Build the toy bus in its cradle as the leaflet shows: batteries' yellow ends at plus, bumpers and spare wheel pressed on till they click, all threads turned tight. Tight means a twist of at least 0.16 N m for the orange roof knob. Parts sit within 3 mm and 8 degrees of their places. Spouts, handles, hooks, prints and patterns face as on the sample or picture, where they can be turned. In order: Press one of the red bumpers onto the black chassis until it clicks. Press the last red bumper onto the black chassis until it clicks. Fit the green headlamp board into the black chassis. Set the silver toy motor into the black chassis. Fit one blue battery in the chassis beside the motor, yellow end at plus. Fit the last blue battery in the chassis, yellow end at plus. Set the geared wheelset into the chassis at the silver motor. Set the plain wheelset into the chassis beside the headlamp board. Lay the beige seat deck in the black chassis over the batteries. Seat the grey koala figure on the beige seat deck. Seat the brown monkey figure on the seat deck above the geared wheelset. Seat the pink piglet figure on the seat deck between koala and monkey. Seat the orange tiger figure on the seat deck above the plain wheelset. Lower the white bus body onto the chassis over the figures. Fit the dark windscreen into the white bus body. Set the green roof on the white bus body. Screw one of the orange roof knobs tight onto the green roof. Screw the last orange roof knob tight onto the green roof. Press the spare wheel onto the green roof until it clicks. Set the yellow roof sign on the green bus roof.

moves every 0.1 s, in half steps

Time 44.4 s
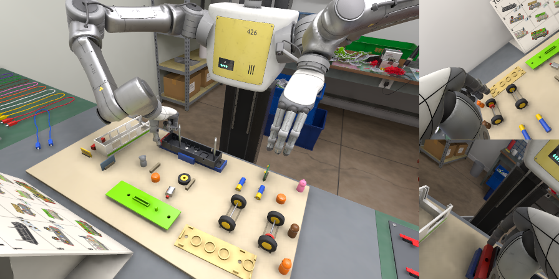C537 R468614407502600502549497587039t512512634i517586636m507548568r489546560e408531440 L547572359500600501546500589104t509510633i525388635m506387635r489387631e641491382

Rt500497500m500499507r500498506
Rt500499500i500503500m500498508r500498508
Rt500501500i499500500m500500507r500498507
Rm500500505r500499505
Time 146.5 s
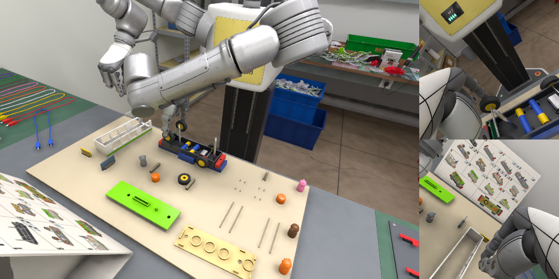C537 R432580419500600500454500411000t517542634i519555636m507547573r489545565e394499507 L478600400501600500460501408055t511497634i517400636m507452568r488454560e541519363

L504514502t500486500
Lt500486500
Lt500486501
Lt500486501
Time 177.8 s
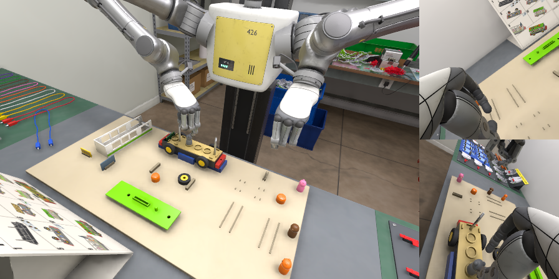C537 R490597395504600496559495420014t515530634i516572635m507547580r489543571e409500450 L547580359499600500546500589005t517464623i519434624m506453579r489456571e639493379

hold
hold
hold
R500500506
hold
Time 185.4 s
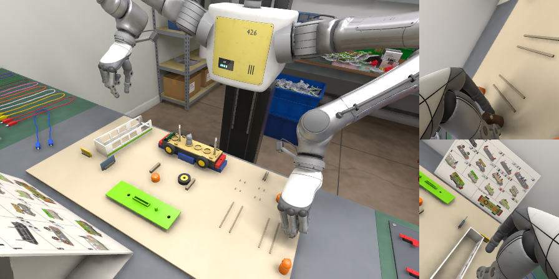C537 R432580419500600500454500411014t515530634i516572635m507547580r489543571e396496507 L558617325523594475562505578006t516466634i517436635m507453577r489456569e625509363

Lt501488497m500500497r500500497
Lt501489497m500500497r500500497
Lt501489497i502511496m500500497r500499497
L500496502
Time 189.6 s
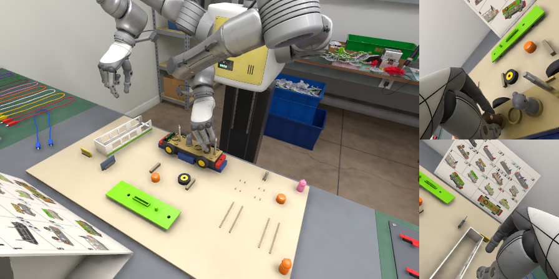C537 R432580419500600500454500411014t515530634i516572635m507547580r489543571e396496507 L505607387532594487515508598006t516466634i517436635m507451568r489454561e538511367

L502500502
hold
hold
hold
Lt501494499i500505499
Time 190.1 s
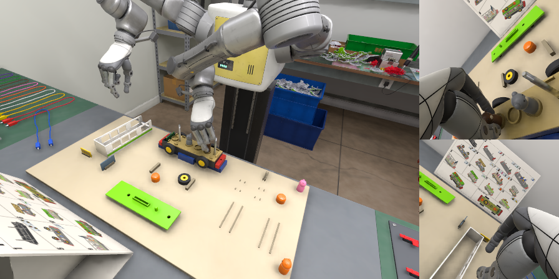C537 R432580419500600500454500411014t515530634i516572635m507547580r489543571e396496507 L505607387532594487515508598006t516466634i517436635m507451568r489454561e538511367

Lt500499500i500501500
Lt500501500i500499500
hold
Lt500501500i500499500
Lt500501500i500499500
Lt500504500i500496500
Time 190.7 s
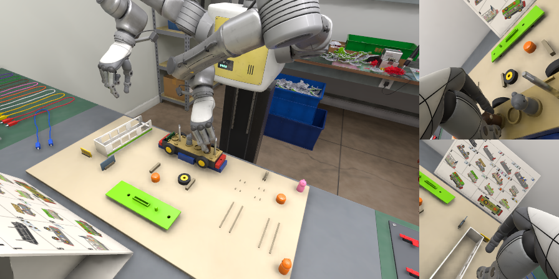C537 R432580419500600500454500411014t515530634i516572635m507547580r489543571e396496507 L505607387532594487515508598010t515468634i517433636m507451568r489454561e538511367

hold
Lt500502500i500497500m500501503r500501503
Li499498500m500501505r500501506
Lt500499500m500501508r500501506
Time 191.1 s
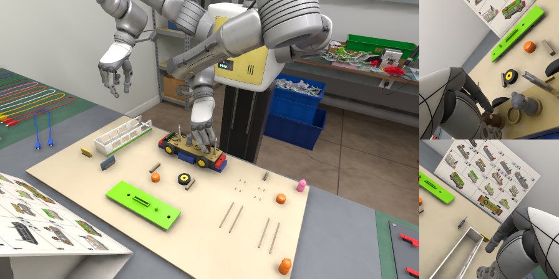C537 R432580419500600500454500411014t515530634i516572635m507547580r489543571e396496507 L505607387532594487515508598014t515471634i517429636m507452570r489455564e538511367

Lm500501507r500501506
Lm500499504r500501505
Lm500500502
L502488500m500500502
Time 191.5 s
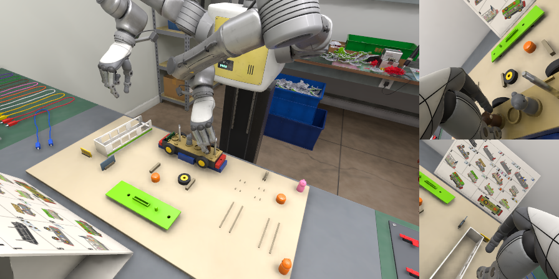C537 R432580419500600500454500411014t515530634i516572635m507547580r489543571e396496507 L505607387532594487515508598014t515470634i516428636m507453577r489456570e538511367

L502470500m500500502
L502458502m500500502
L504456502m500500502
L504466502
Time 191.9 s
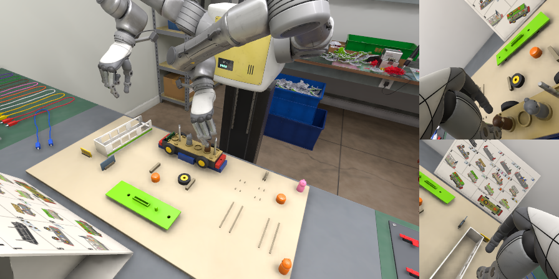C537 R432580419500600500454500411014t515530634i516572635m507547580r489543571e396496507 L505600387532594487515508598014t515470634i516428636m507453579r489456571e541505368

L502484502
hold
hold
hold
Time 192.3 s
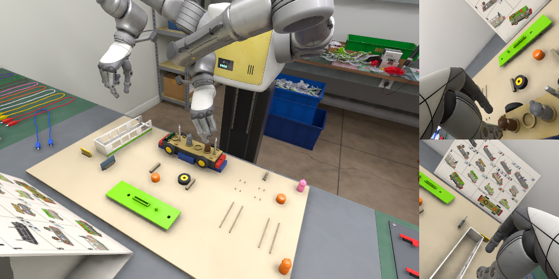C537 R432580419500600500454500411014t515530634i516572635m507547580r489543571e396496507 L504597387532594487515508598013t515470634i516428636m507453580r489456571e541504368

R487492511 L510478497t500502500i500498500
R467488520 L522460493500498500500
R452484531 L553470483502494500500
R444486534 L584492473502490500500
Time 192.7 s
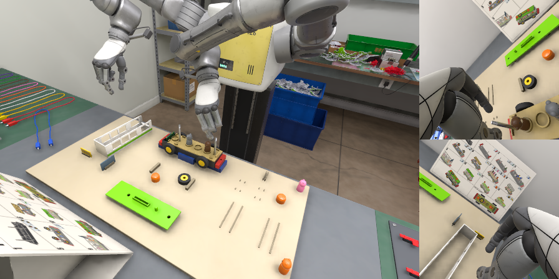C537 R427578422500600500454500411014t515530634i516572635m507547580r489543571e396499518 L508592386532594488514508599016t515472634i516427636m507453580r489456571e548500366

R459500523 L602510464502488500500
R481516511 L608518459502486500500e588502470
R492514502 L610520457500486498500
L610520459500488498500
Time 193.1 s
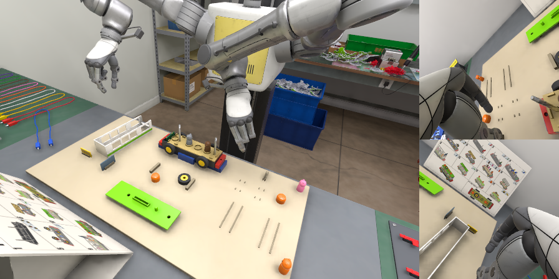C537 R419580426501600500454500411014t515530634i516572635m507547580r489543571e396502525 L532595377533594493504507600016t515472634i516426636m507453580r489456571e568499359

L608520461500488498500
L608520461500486500500
L608520461500486500500
L606520461502488498500
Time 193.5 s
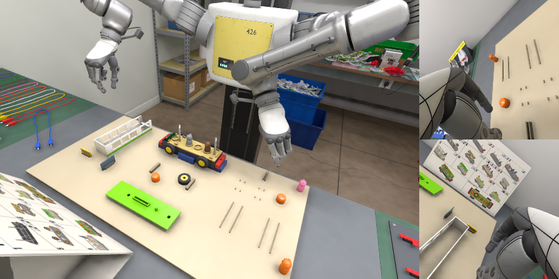C537 R419580426500600500454500411014t515530634i516572635m507547580r489543571e396502525 L555600368533594496494506600016t515472634i516426636m507453580r489456571e593502357

L600520464502490498500e609504517
R502498502 L588520468500490500500e594504522
L559524480498492500500
L529526490
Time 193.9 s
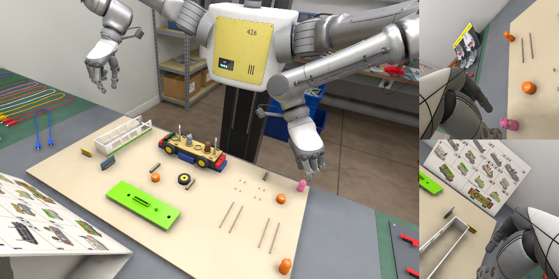C537 R419580426500600500454500411014t515530634i516572635m507547580r489543571e396503525 L573604362534594500488505599016t515472634i516426636m507453580r489456571e614503361

L510516497
L502506500
hold
hold
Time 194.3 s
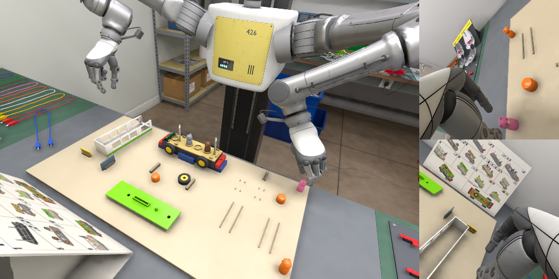C537 R419580426500600500454500411014t515530634i516572635m507547580r489543571e396502525 L575608361534594500487505599016t515472634i516426636m507453580r489456571e614505360

hold
hold
hold
L500498502
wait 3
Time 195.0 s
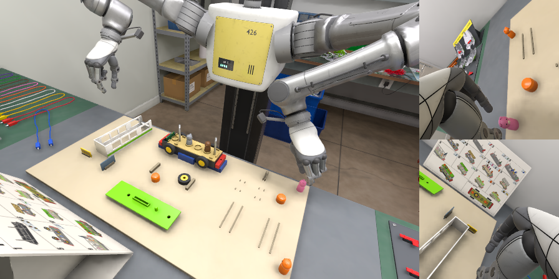C537 R419580426500600500454500411014t515530634i516572635m507547580r489543571e396502525 L574607361534594499487505599016t515472634i516426636m507453580r489456571e614505360

L502516502
L502530502500500498500
L500534500
L500530500
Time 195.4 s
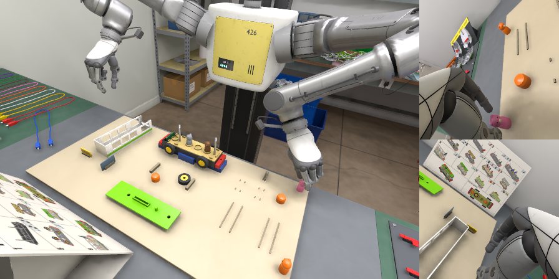C537 R419580426500600500454500411014t515530634i516572635m507547580r489543571e396502525 L574614361535594500487505599016t515472634i516426636m507453580r489456571e611509358

L502526502
L502522502
L502514504
L502504502
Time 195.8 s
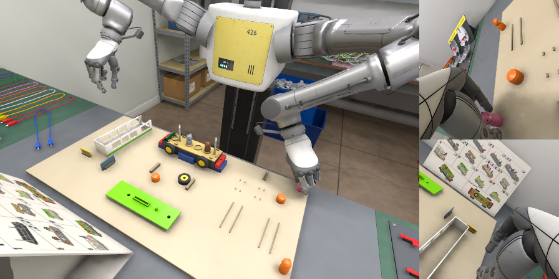C537 R419580426500600500454500411014t515530634i516572635m507547580r489543571e396502525 L574618361535594499487505599016t515472634i516426636m507453580r489456571e608513356

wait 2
Lt500497500i500503500
Lt501494500i500507500
hold
Lt501495500i501507500
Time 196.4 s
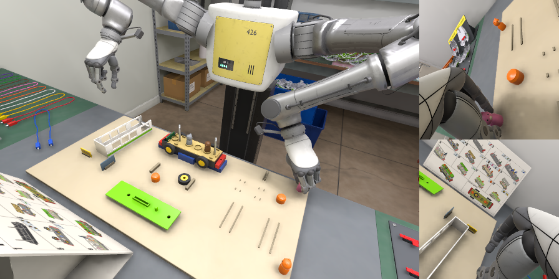C537 R419580426500600500454500411014t515530634i516572635m507547580r489543571e396502525 L575618361535594499487505599009t516467634i516432636m507453580r489456571e609513356

Lt501496500i501507500
Lt500498499i501504499
Lt501493498i501508497m500500498r500500499
Lt501489496i502511495m500500496r500500497
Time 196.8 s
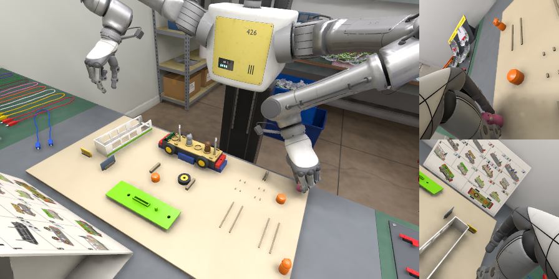C537 R419580426500600500454500411014t515530634i516572635m507547580r489543571e396502525 L575618361535594499487505599007t516467634i517435636m507453580r489456571e609513356

Lt501487496
Lt501487497i501511497m500500497r500500497
Lt501488497i501511497m500500497r500500497
Lt501488497m500500497r500500497
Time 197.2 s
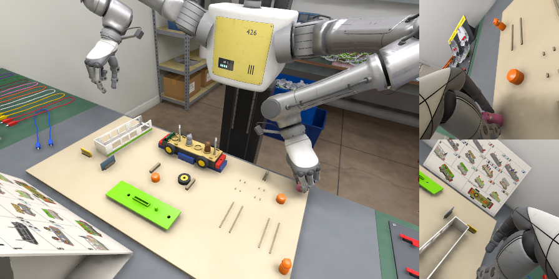C537 R419580426500600500454500411014t515530634i516572635m507547580r489543571e396502525 L575618361535594499487505599006t516466634i517435636m507453576r489456567e609513356

Lt501489497i502512496m500500497r500500497
L500496502t501489497m500500497r500499497
L498476502
L488456505t501491497i502510497m500500497r500499497
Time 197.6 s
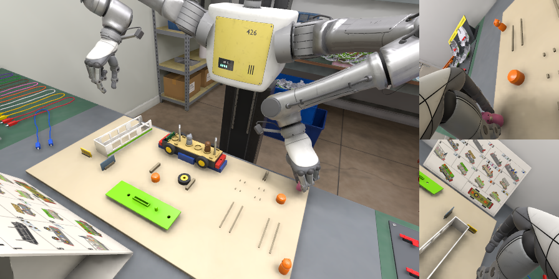C537 R419580426500600500454500411014t515530634i516572635m507547580r489543571e396502525 L574616361535594499487505599006t516466634i517435635m507453571r489455563e609511357

L459450519t501494498i501506498r500499498
L426452531t501495499i501505499m500499499r500499500
L406454538500502500500t501493498i501506498e397478490
L400454540t501492498i501508498e390476497
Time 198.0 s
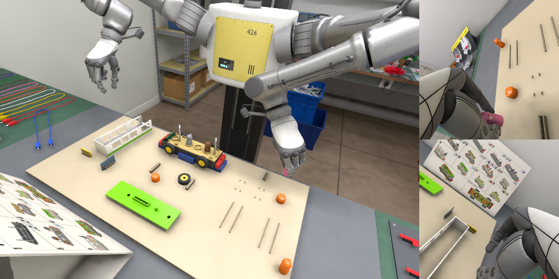C537 R419580426500600500454500411014t515530634i516572635m507547580r489543571e396502525 L560605367535594499488506599007t516466634i517434636m507452570r489454562e596506356

L400456540500502500500t501491498i501509498
L400456540500502500500t501490497i501510497m500500499r500500499
L400456542t501489497i501511496e397470520
L400456542500502502500t502488497i502512496m500500498r500499498e394452537
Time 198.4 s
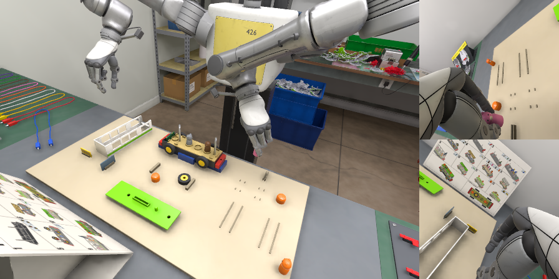C537 R419580426500600500454500411014t515530634i516572635m507547580r489543571e396502525 L538595375535594498489506599007t516466634i517435636m507452569r489454561e572500358

L400456540500504502500t502488497e404458540
L400454540t502488497e414468539
L402456540500502500500e415458553
L402464538e417466555
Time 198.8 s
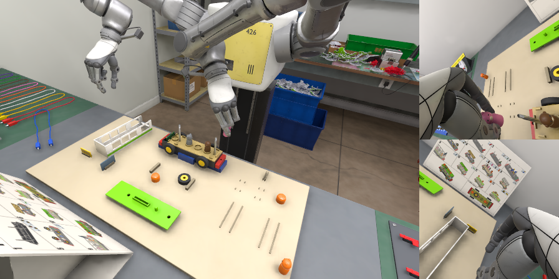C537 R419580426500600500454500411014t515530634i516572635m507547580r489543571e396502525 L515586384535594497491507599006t516466634i517435636m507452568r489453560e551491369

L406494538500502502500e417502543
L416530533500504502500
L447564521
L479584509
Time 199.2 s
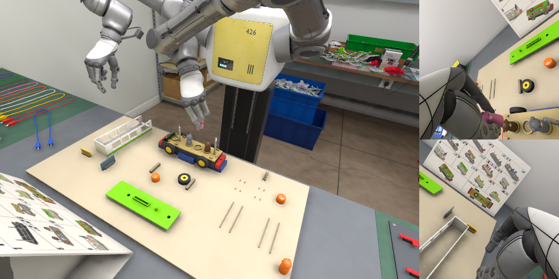C537 R419580427500600500454500411014t515530634i516572635m507547580r489543571e396502525 L498589391536593496493507599006t516466634i517435636m507452568r489453560e534496376

L498574502
L504550500
L504524502
L502508502500500502500t502492498i501508498
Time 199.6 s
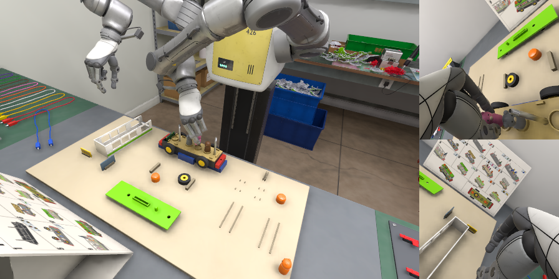C537 R419580426500600500454500411014t515530634i516572635m507547580r489543571e396502525 L497603391535594496493507599006t516466634i517435636m507452568r489453560e529504376

Lt502495499i500505499m499500501r500501501
Lt502495499m499500503r500501502
L504498500t502495499r500501503
Lt502495499m500500503
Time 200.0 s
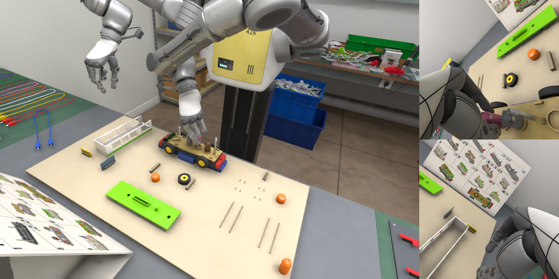C537 R419580426500600500454500411014t515530634i516572635m507547580r489543571e396502525 L497603391535594496493507600007t516466634i517434636m507452570r489454562e529504376

L504498500
L506498500
hold
hold
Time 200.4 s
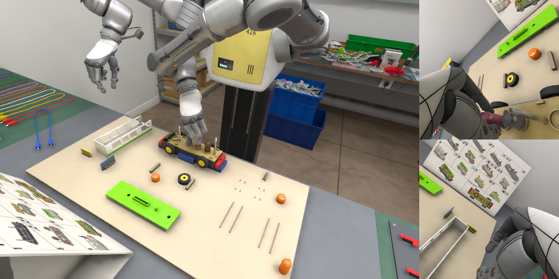C537 R419580426500600500454500411014t515530634i516572635m507547580r489543571e396502525 L497603391534594496493507600007t516466634i517434636m507452571r489454563e530504375

hold
L502502502498496500500
L502506502496492500500
L502508502
L502510502
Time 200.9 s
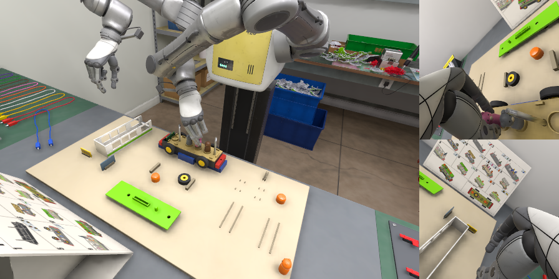C537 R419580426500600500454500411014t515530634i516572635m507547580r489543571e396502525 L497604391535594496489508599007t516466634i517434636m507452571r489454563e528506376

L502510502
L502510500
L504508500
hold
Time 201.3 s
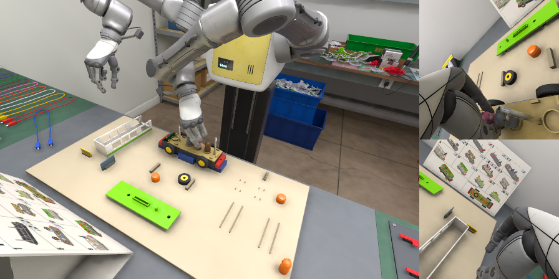C537 R419580426500600500454500411014t515530634i516572635m507547580r489543571e396502525 L497607391535594496489508599007t516466634i517434636m507452571r489454563e527507376

L502500502
hold
hold
hold
hold
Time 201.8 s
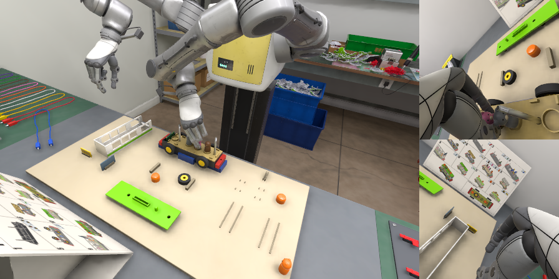C537 R419580426500600500454500411014t515530634i516572635m507547580r489543571e396502525 L497607391535594496489508599007t516466634i517434636m507452571r489454563e527508376

Lt502496499i501504499r500501501
Lt500499500i500501500r500500501
Lt500501500i500499500r500499500
Lr500499499
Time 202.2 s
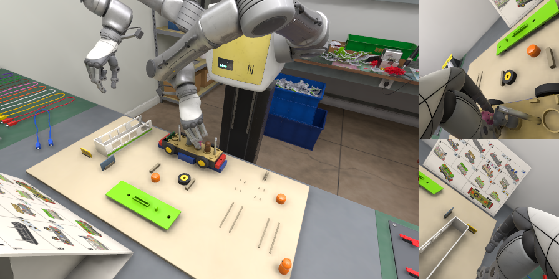C537 R419580426500600500454500411014t515530634i516572635m507547580r489543571e396502525 L497607391535594496489508599009t516467634i517433636m507452572r489454564e527508376

Lt500501500i500499500
Lt500501500
Lt499503500i499497500
Lt499504500i499496500
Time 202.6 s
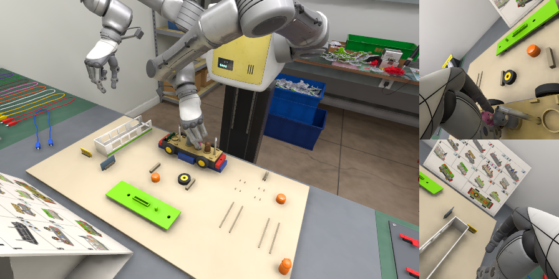C537 R419580426500600500454500411014t515530634i516572635m507547580r489543571e396502525 L497607391535594496489508599011t515469634i517432636m507452572r489454563e527508376

Li499495500m500500502r500501503
Lt500501500i500498499r500502505
Lt500499500m500499504r500501505
Lm500500502r500501505
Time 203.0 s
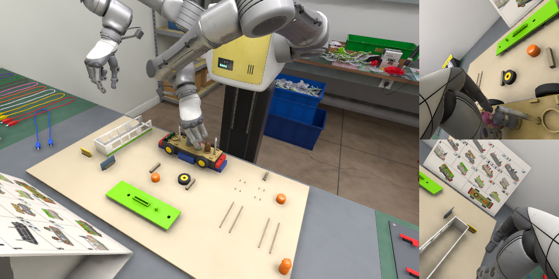C537 R419580426500600500454500411014t515530634i516572635m507547580r489543571e396502525 L497607391535594496489508599015t515471634i516428635m507451575r489455568e527508376

Lm500500502r500501503
Lm500500502r500501502
Lm500500502
Lm500500502r500500501
L504496500m500500502
L504486500
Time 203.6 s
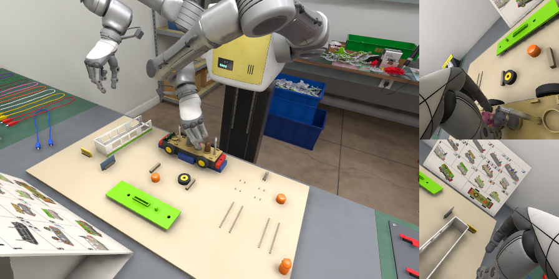C537 R419580426500600500454500411014t515530634i516572635m507547580r489543571e396502525 L497606391535594496489508599014t515470634i516428635m507452578r489456571e527507376

L502474502m500500502
L502466502m500501501
L502464502m500501501
L502466500
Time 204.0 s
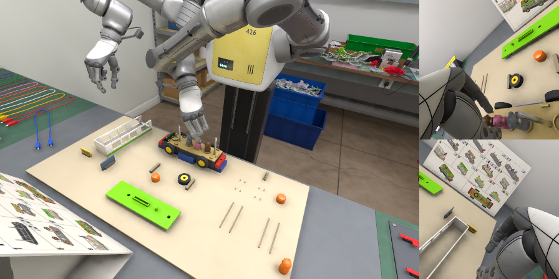C537 R419580426500600500454500411014t515530634i516572635m507547580r489543571e396502525 L497599391534594496489508599014t515470634i516428635m507453580r489456571e530503376

L502470500
L502482500
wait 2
L504498502
hold
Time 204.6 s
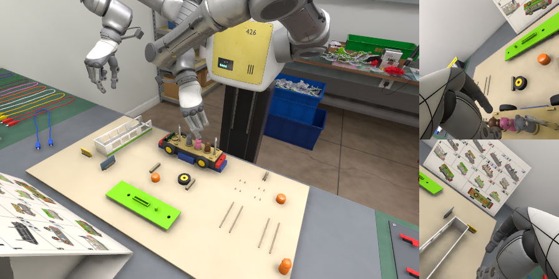C537 R419580426500600500454500411014t515530634i516572635m507547580r489543571e396502525 L497596391535594496489508599014t515470634i516428635m507453580r489456571e531500376

L506492496500494502500t500502500i500499500
L513480483500486504500
L526480460498472506500
L542494431498452508500
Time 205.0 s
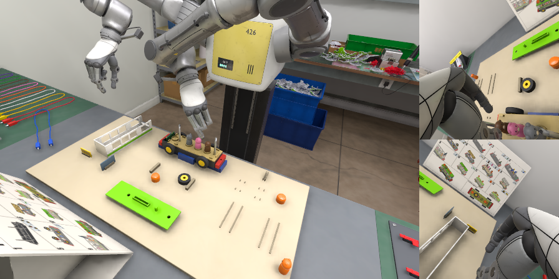C537 R419580427500600500454500411014t515530634i516572635m507547580r489543571e396502525 L500594387532595499478508597016t515472634i517427635m507453580r489456571e536499373

L555506410498438508500
L562510402497432508500e573520453
L562510402493428508500e570520460
L560510404493428508500e568524464
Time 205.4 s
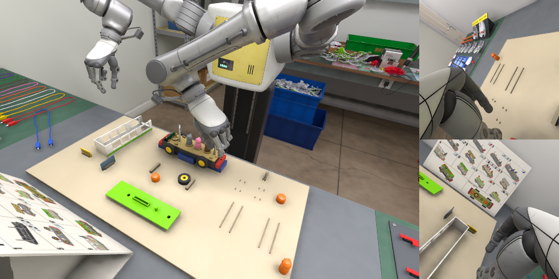C537 R419580426500600500454500411014t515530634i516572635m507547580r489543571e396502525 L511596367523597511433507574016t515472634i517427635m507453580r489456571e552503363

L560510404491430509500
L562512404490430507500
L562512404490430505500
L562512404488428503500
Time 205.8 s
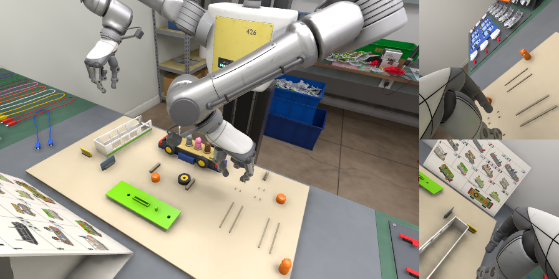C537 R419580426500600500454500411014t515530634i516572635m507547580r489543571e396502525 L524598346511598514404506528016t515472634i517427635m507453580r489456571e567509357

L560510406486428503500
L560510406486430501500
L560510406488430499500
L558512406488430499500
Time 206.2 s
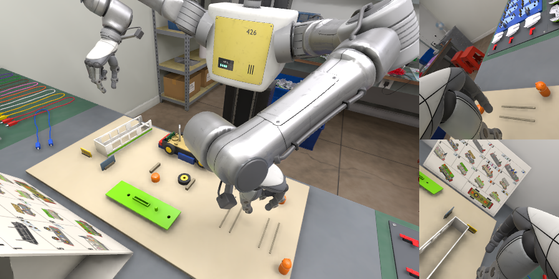C537 R419580426500600500454500411014t515530634i516572635m507547580r489543571e396502525 L535601327505599510402506480016t515472634i517427635m507453580r489456571e575517353

L557512410488432497500
L553512417490438497500
L538516438492454497500
L522526467494474498500
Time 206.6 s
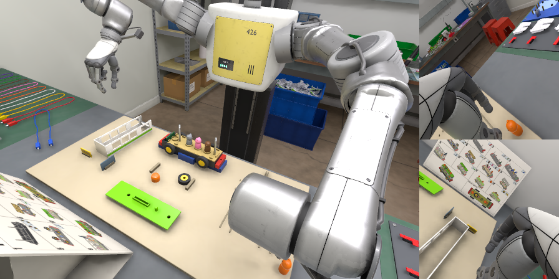C537 R419580426500600500454500411014t515530634i516572635m507547580r489543571e396502525 L547604306503600505426506433016t515472634i517427635m507453580r489456571e573531352

L509524487496490498500
hold
L500500502498500500500
L500498504
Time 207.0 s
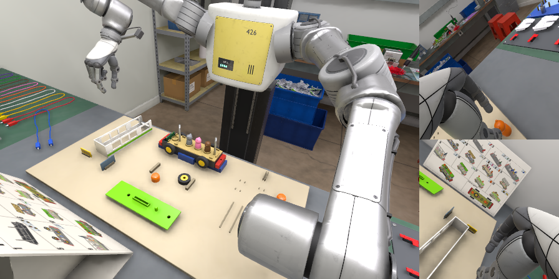C537 R419580426500600500454500411014t515530634i516572635m507547580r489543571e396502525 L548607304504600503429505429016t515472634i517427635m507453580r489456571e572534352

hold
hold
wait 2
L500498504
hold
